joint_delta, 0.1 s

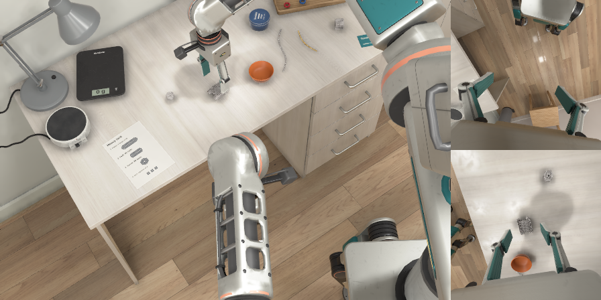R joints -43 119 23 84 130 -64 -16, 563 -597 68, 0 0 -100, 63 -77 0, 73. L joints 122 3 -88 92 -111 112 -128, 492 -57 301, 0 0 -100, 0 100 0, 144. Torso joints 170. Camera 469 386 1372, 5 -50 -87, -100 2 -6

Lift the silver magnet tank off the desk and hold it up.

R461504508494487535486499
